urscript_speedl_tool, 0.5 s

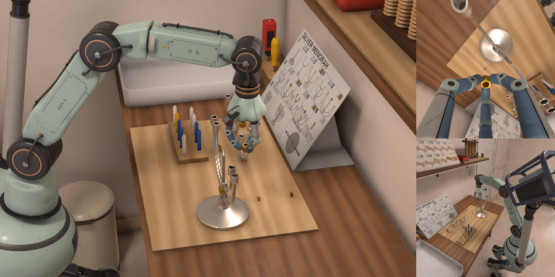R 94 972 1474, 1 100 0, -44 1 90, 17, tips 0 -16 146, 14 8 147, -15 8 147. Base. Camera 1201, 0 54 84, 100 0 0

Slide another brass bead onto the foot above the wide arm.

speedl(in_tool([0.098, 0.032, -0.040, 0.01, 0.00, -0.43]), a=5)
rq_move(252)
set_thumb([0.000, 0.000, 0.000])
set_index([0.000, 0.000, 0.000])
set_middle([0.000, 0.000, 0.000])
set_base([0.000, 0.000, 0.000])
